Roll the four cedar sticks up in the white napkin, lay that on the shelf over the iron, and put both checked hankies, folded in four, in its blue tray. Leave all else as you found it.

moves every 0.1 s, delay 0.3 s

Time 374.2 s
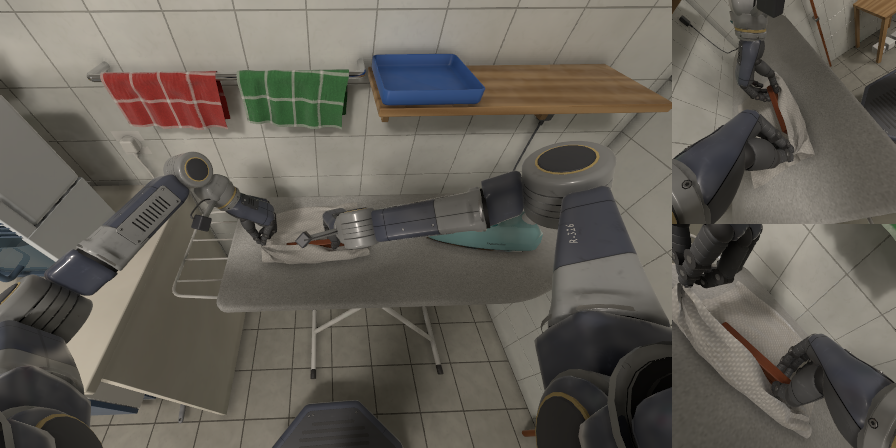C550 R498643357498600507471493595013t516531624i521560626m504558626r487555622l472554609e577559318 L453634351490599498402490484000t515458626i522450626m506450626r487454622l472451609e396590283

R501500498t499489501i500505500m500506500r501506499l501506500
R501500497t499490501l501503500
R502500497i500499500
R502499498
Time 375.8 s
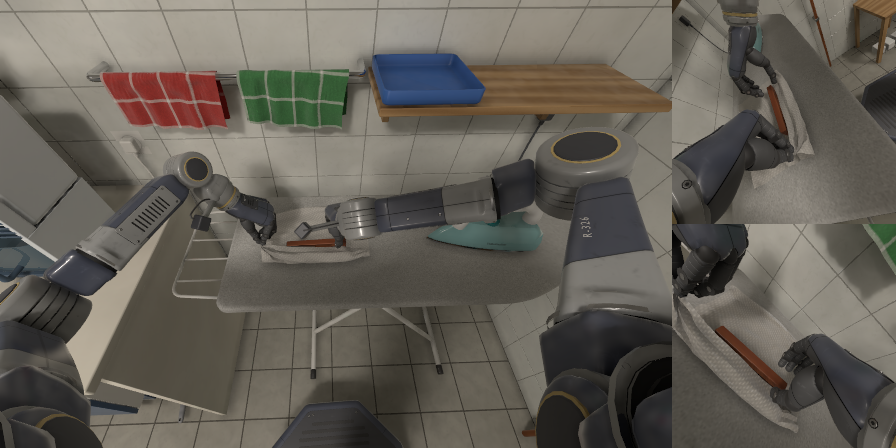C550 R499636356499600504474496596034t515522625i521571626m504571625r488571621l472573609e578553317 L453634351490599498402490484000t515458626i522450626m506450626r487454622l472451609e396590283

hold
hold
R496499497500501500500t500496500i500504500m500504500r500504500l500504500 L498500498
R491498495499502500500t500488500i500513500m500512500r500513500l500511500 L497500498500500499500
R488498495499502500500t500480500i500520500m500519500r500519500l500519498 L496500498
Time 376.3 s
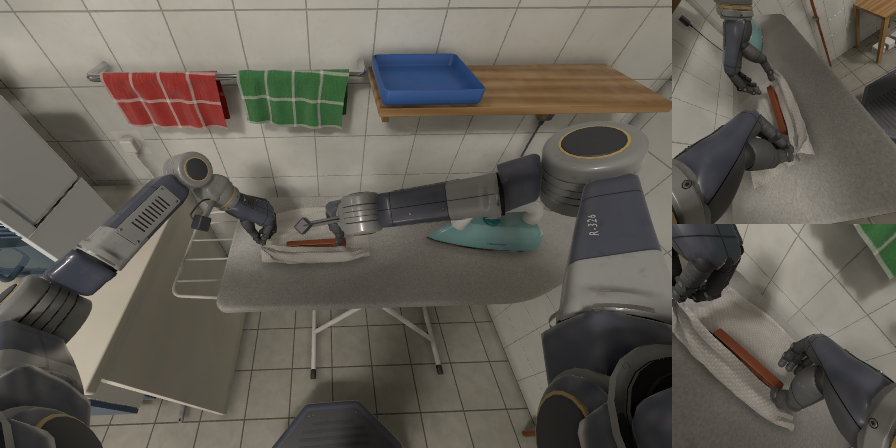C550 R500634356499600504475496597034t515522625i521571626m504571625r488571621l472573609e578552317 L453634351490599498402490484000t515458626i522450626m506450626r487454622l472451609e396590283

R488498495500502500500t500481500i500519500m500518500r500517500l500517497 L496500498
R490499495500502500500r500511500 L496500498e498498499
R490499496500502500500l500504499 L497500497500500499500e497498498
R491499496499502500500 L497500498
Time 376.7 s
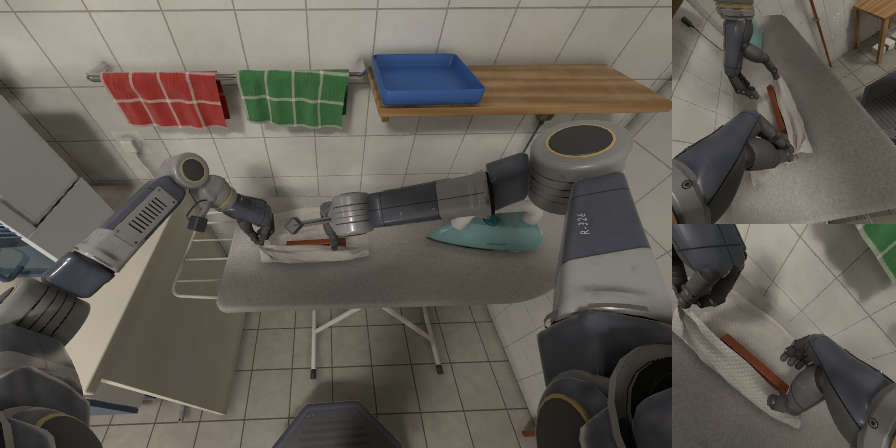C550 R496634355499600503477497597064t515508625i521587626m504587626r488587622l472589609e575552318 L451634350491600498402491483000t515458626i522450626m506450626r487454622l472451609e396590282

R492499496499502500500r500501500 L497500498
R492499496500502500500 L498500498500500499500
R493499496500502500500 L499500498
R494499497499502500500 L499499499
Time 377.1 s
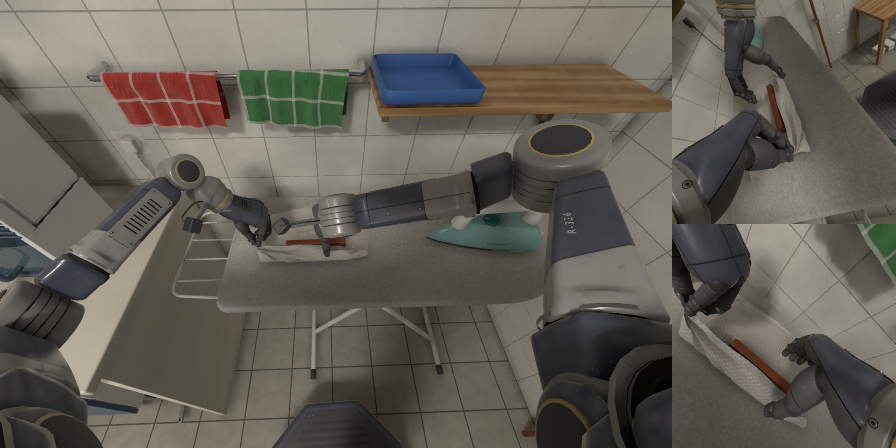C550 R491634353500600502480498598080t515499625i521594626m504594625r488594622l472596607e570553319 L450634350492600498402492483000t515458626i522450626m506450626r487454622l472451609e395590281

R494499497499502500500
R496499497500502500500
R497499497500502500500
R498499497499502500500
